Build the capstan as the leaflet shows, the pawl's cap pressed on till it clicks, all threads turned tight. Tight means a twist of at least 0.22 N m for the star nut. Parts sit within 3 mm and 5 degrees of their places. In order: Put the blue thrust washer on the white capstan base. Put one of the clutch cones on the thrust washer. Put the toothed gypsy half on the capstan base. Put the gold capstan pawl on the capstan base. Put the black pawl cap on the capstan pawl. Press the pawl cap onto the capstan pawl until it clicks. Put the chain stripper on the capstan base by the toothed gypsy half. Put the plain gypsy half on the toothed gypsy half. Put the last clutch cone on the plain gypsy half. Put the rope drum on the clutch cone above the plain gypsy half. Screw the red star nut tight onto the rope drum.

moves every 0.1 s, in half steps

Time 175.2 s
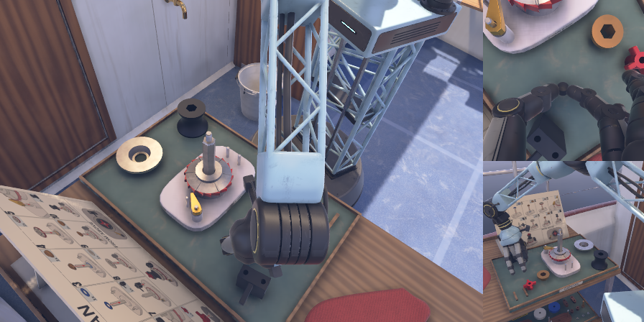C552 R512655325493591541596495526010t500481676i530595676m500515678r470595676e523532395

R479510512536498510500
R478514514535498509500
R477516516532498510500
R484512513520498506500
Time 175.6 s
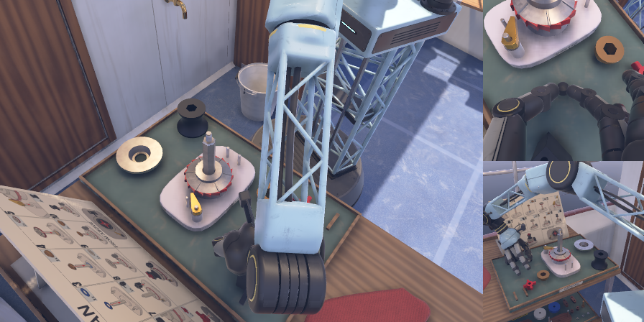C552 R507657328488578561596495526010t500481676i530595676m500515678r470595676e528547386

hold
Rt500506497i500499501m500490496r500499500
R500500500502500501500t500504499i500501500m500494498r500501500
Rt500503499i500505498m500495498r500506497
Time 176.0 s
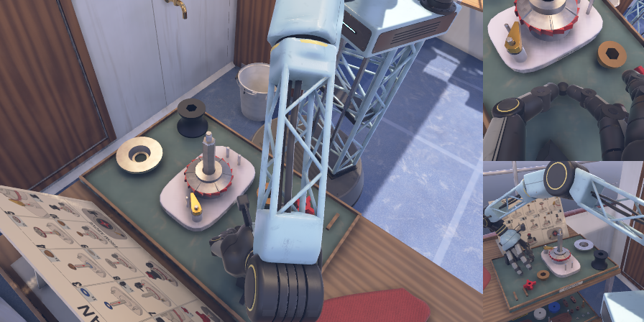C552 R506658329486576564596495526010t500481676i530595676m500515678r470595676e529550385

Ri500508496r500509496
Ri500508496r500508496
R499506502498502499500i500507496r500506497
R500514500498504496500
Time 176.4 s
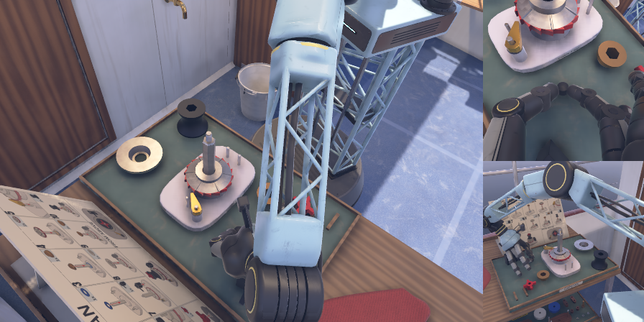C552 R506658329487575564596495526011t500481676i530604672m500515678r470604672e529551385

R499518502498502496500i500503498r500503498
R499516502
R500512500
R500508500
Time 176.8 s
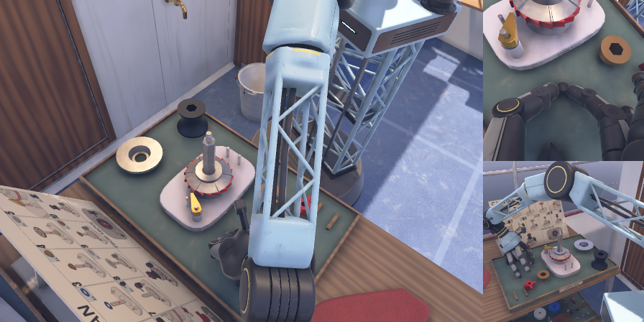C552 R506661329489576564597494525011t500481676i530606670m500515678r470606670e528553385

hold
Rm500494498
Rt500505498i500499501m500493497r500498501
Ri500496503m500491497r500496503
R500502500t500506498i500493504r500493504
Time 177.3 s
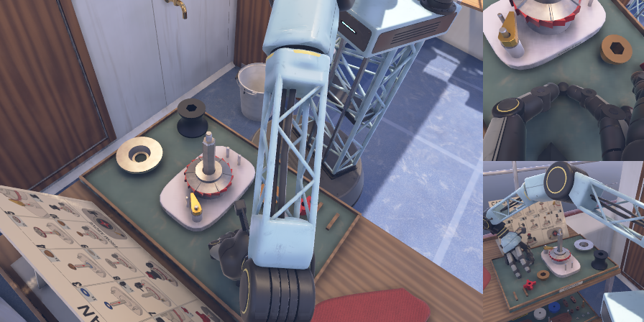C552 R506662329488576564597494525010t500481676i530605672m500515678r470606671e528553385

Rt500507498i500493504m500489496r500492504
Rt500508497i500494503m500488495
R499506502500502500500i500495502r500493504
R499510502500502500500r500493504
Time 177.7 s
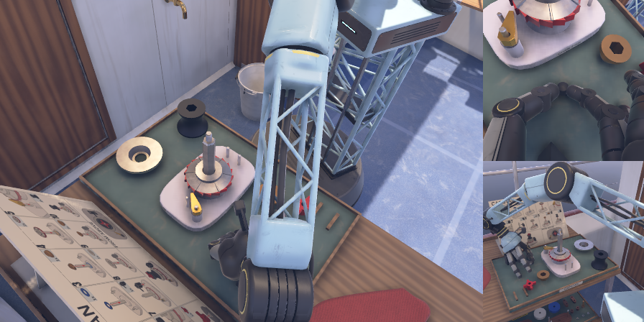C552 R506662329489576564597493524010t500482676i530597675m500514678r470602673e528554385

Ri500497501m500489496
R502510501500500500500
hold
hold
Rt500504499m500494498r500497501
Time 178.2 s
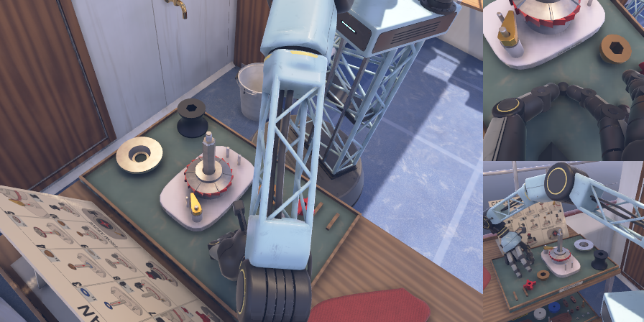C552 R506662329490576564597492524010t500482675i530595676m500515678r470602673e528554385

Rt500499500m500499500r500501500
Rm500501500r500501500
Rr500499500
Rt500498500m500500499r500499500
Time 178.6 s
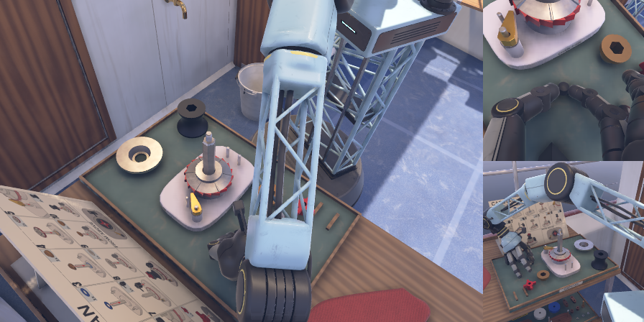C552 R506662329490576564597493524012t500482675i530595676m500517679r470603672e528554385

R502508501t500497500m500500499
R502506501t500493501i500502499m500504499r500501500
R500502500t500488501i500514492m500509499r500507496
R500496500t500486502i500520489m500509500r500514491
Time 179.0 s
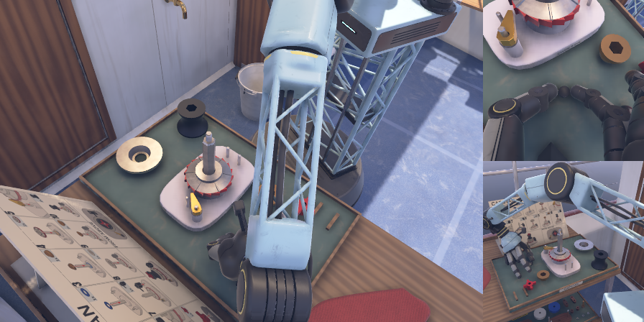C552 R506662329490576564597493524023t500477675i530602672m500523677r470607670e528554385

R499492502t500486502i500518489m500505501r500517488
R499492502t500490501i500513491r500515489
Rt500499500i500511492
Rt500504500i500508494
